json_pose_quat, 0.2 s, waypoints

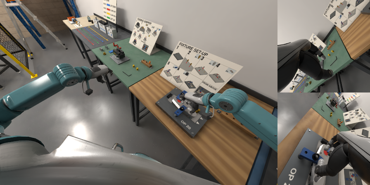R 444 -170 104, 0 0 -100, 76 65 0, 19, tips 16 23 106, 17 71 107, 6 44 74. L 468 310 192, 41 7 -91, -83 45 -34, 24, tips 15 -20 124, 15 -74 125, 6 -44 74. Base. Camera 112 20 574, 60 16 -78, 26 -97 0
{"right": {"position": [0.444, -0.170, 0.104], "rotation": [0.001, 0.418, 0.909, -0.001], "gripper": 0.019, "thumb": [0.016, 0.023, 0.106], "index": [0.017, 0.071, 0.107], "middle": [0.006, 0.044, 0.074]}, "left": {"position": [0.468, 0.310, 0.192], "rotation": [0.197, -0.520, 0.827, -0.083], "gripper": 0.024, "thumb": [0.015, -0.020, 0.124], "index": [0.015, -0.074, 0.125], "middle": [0.006, -0.044, 0.074]}, "base": [0.000, 0.000, 0.000]}

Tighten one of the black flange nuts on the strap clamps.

{"right": {"position": [0.444, -0.169, 0.103], "rotation": [0.001, 0.362, 0.932, -0.001]}, "left": {"index": [0.015, -0.073, 0.125], "middle": [0.006, -0.044, 0.073]}}
